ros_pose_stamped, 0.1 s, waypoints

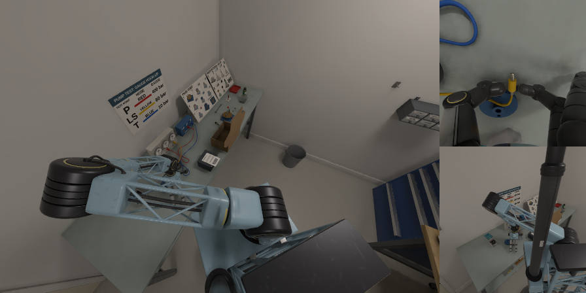R 481 314 11, -7 11 -99, -100 0 7, 23, tips 0 -26 157, 30 122 160, 0 20 159, -30 122 160. Base. Camera 9 176 986, 56 -23 -80, -38 -93 0
pose: {position: {x: 0.4807, y: 0.3145, z: 0.0109}, orientation: {x: -0.706, y: 0.706, z: 0.061, w: 0.014}}
gripper: {position: 0.0227}
thumb: {thumb_x: 0.0000, thumb_y: -0.0255, thumb_z: 0.1575}
index: {index_x: 0.0303, index_y: 0.1219, index_z: 0.1595}
middle: {middle_x: 0.0000, middle_y: 0.0205, middle_z: 0.1595}
ring: {ring_x: -0.0303, ring_y: 0.1216, ring_z: 0.1599}
base: {forward: 0.0000, left: 0.0000, turn_left: 0.000}

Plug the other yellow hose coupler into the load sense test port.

pose: {position: {x: 0.4802, y: 0.3141, z: 0.0087}, orientation: {x: -0.705, y: 0.706, z: 0.061, w: 0.015}}
gripper: {position: 0.0241}
thumb: {thumb_x: 0.0000, thumb_y: -0.0250, thumb_z: 0.1580}
index: {index_x: 0.0303, index_y: 0.1255, index_z: 0.1560}
middle: {middle_x: 0.0000, middle_y: 0.0226, middle_z: 0.1605}
ring: {ring_x: -0.0303, ring_y: 0.1245, ring_z: 0.1572}
base: {forward: -0.0001, left: 0.0000, turn_left: 0.000}
